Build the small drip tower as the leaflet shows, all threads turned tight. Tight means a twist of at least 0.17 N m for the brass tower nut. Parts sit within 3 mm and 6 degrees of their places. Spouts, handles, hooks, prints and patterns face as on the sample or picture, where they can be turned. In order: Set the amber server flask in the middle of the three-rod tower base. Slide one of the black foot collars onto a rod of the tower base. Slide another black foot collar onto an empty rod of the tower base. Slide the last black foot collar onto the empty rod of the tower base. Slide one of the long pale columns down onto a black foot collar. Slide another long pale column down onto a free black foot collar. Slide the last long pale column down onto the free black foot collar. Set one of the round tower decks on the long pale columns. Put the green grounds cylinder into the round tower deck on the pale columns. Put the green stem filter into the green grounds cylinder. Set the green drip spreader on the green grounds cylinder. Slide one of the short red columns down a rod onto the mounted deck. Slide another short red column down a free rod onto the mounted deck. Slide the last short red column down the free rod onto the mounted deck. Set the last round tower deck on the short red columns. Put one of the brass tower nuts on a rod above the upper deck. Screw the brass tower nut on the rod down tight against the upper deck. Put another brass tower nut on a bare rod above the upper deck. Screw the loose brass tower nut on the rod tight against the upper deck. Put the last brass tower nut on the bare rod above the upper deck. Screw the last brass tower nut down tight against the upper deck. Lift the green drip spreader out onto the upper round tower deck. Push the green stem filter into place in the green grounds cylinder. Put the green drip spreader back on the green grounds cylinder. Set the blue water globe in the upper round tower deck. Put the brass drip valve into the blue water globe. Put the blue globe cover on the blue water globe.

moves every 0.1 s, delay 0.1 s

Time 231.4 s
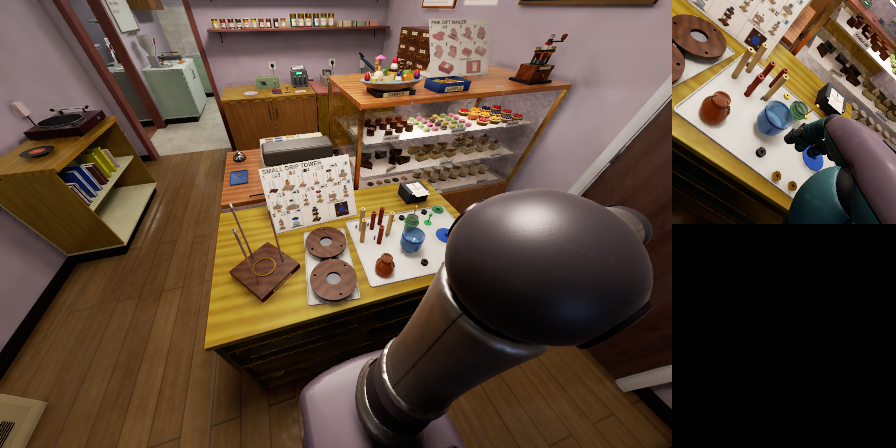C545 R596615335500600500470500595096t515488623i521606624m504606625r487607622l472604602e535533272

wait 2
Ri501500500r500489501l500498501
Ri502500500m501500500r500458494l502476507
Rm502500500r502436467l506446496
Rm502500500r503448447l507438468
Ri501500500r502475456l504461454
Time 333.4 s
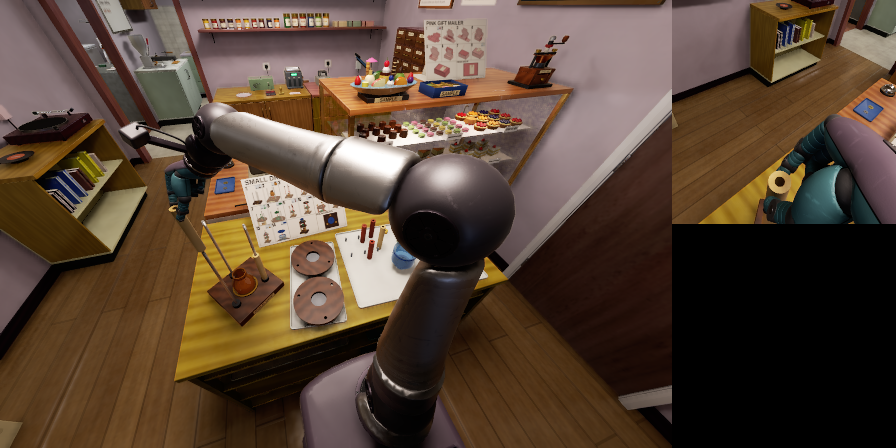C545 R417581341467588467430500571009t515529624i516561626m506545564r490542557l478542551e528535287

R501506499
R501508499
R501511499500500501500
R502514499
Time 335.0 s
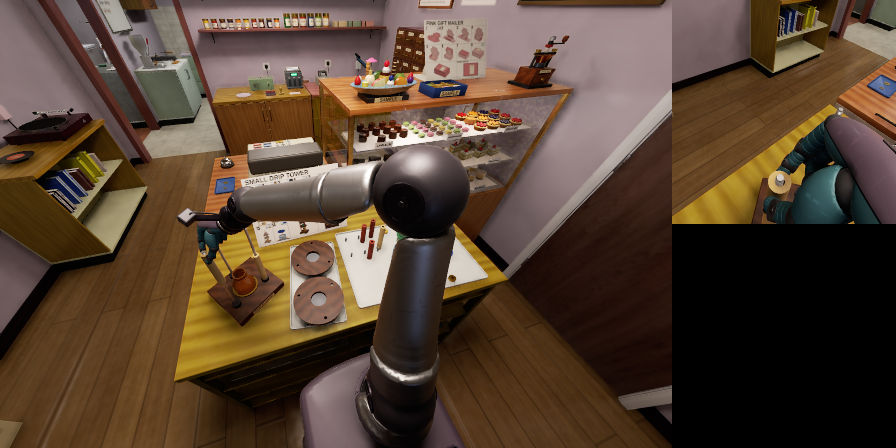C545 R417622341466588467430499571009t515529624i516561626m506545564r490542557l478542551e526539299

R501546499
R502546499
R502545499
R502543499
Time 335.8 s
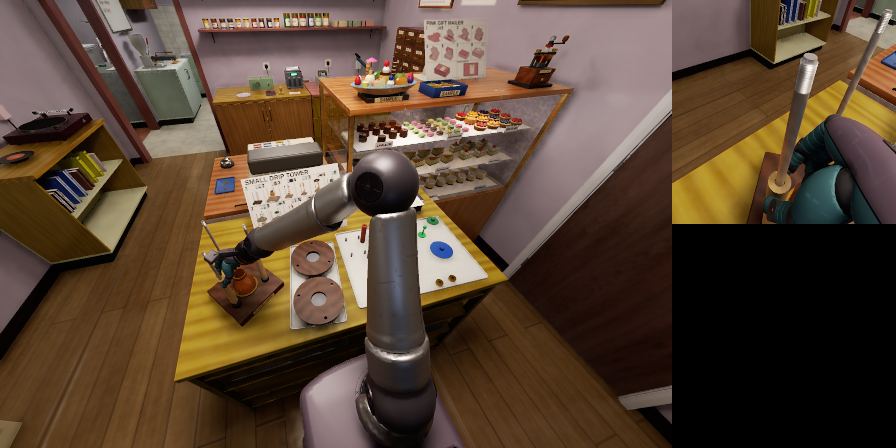C545 R417652340466588467430499571009t515529624i516561626m506545564r490542557l478542551e520550319

Rt500502500i500498500
Rt500499500i500501500
Rt500496500i500503500
Rt500495500i500505500
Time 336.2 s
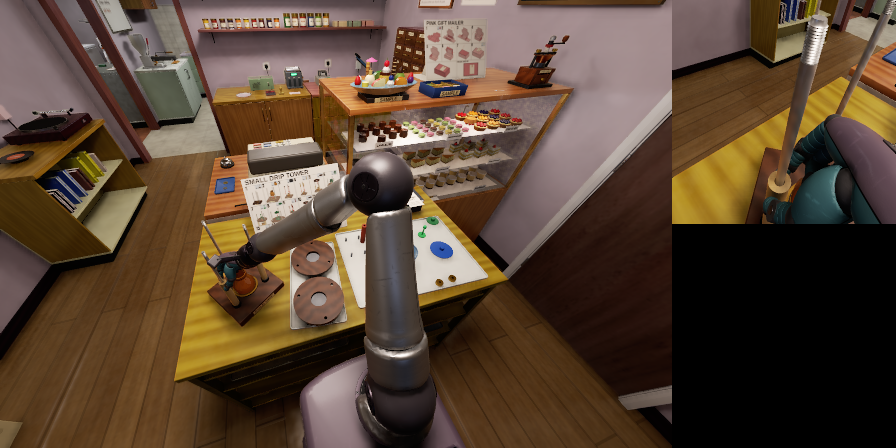C545 R417653340466588467430499571011t515528625i515562626m506545564r490542557l478542551e520551321

Rt500492500i500510499m500500502r500499504l500499501
Rt500497500i500507499m500497505l501498505
Rm500499504l500499504
Rm500500506r500500502l500499503
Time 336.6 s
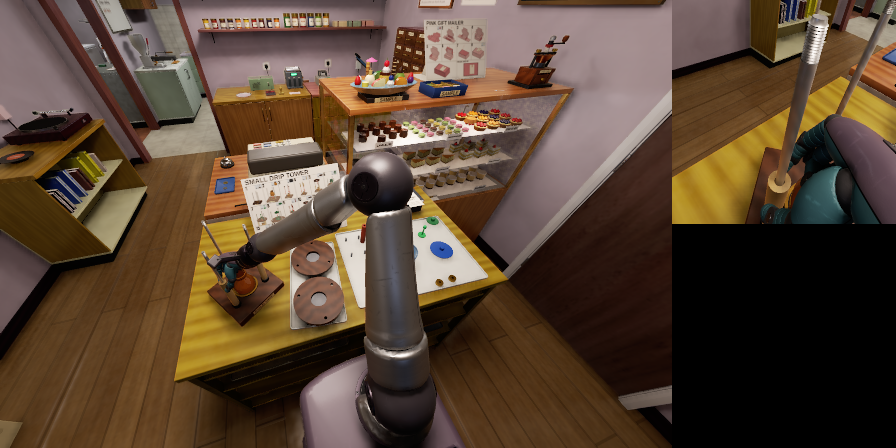C545 R417653340466588467430499571020t515522624i516571625m506543567r490541561l479540554e520551321

Rt500501500m500500506r500500502l500500502
Rm500500505
Rr500500502l500500502
Rr500500502
Ri499499500l500500502
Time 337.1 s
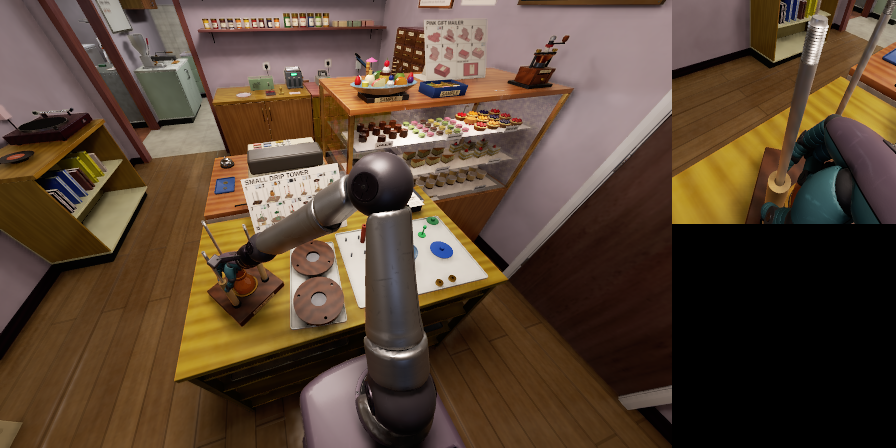C545 R417653340466588467430499571019t515523624i516571625m506544574r490541564l478540557e520551321

Rr500500502
R502497500
R504492502r500499501
R508485503l501499501
R512478503
R517476501499501501500t499498500i500502500
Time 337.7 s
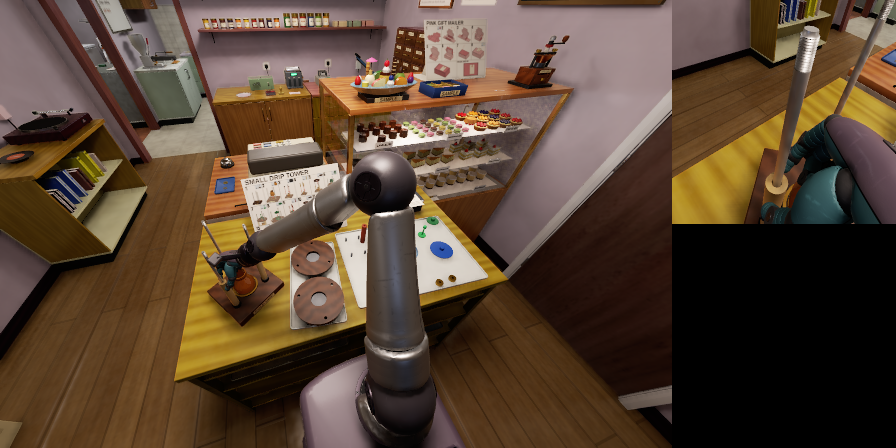C545 R418651341466588467430499571019t515523624i515571625m506544574r490540566l478540559e521550319

R522476497
R529478493498502502500
R538480491498502502500t500499500
R548482493498502503500
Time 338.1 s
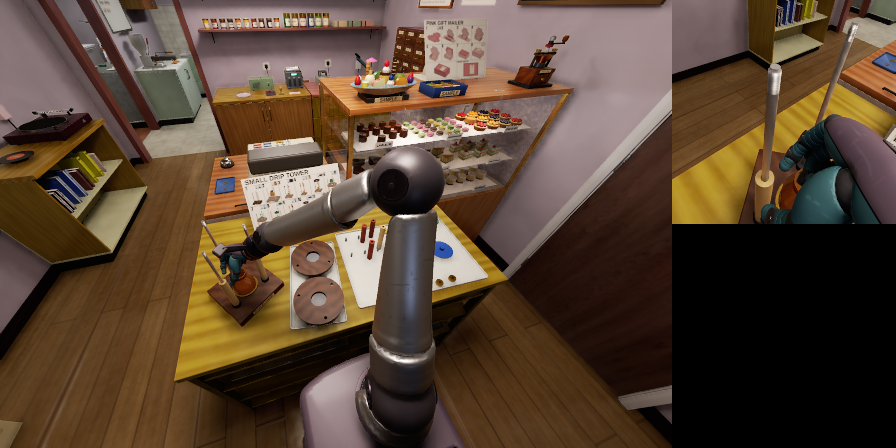C545 R426643340464587467431499572022t515521624i515572625m506544574r490540566l479539560e533545313

R557484497498503502500
R563486503498503502500
R567488509499504501500
R568490515499504500500e558506474
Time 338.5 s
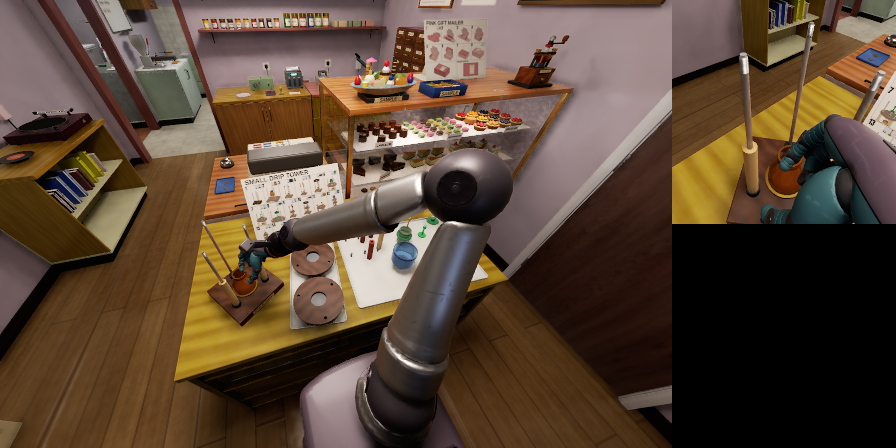C545 R441638339461586466433499574022t515521624i515573625m506544574r490540566l479539560e547544307

R568491520500504499500e551507472
R567492523500505499500
R566493526501505498500
R564495528501506498500
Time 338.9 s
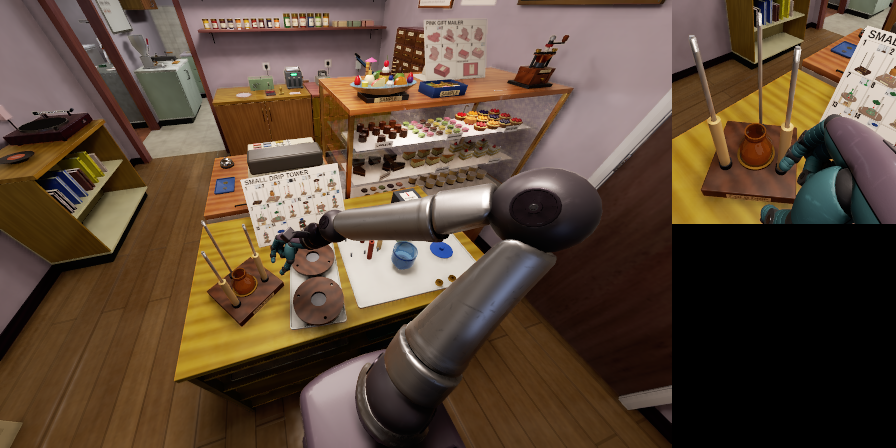C545 R466635346460586469438499578022t515521624i515573625m506544574r490540566l479539560e568546296

R563496530502507497500
R563497532502508497500
R562497532502508496500
R562498533502509496500
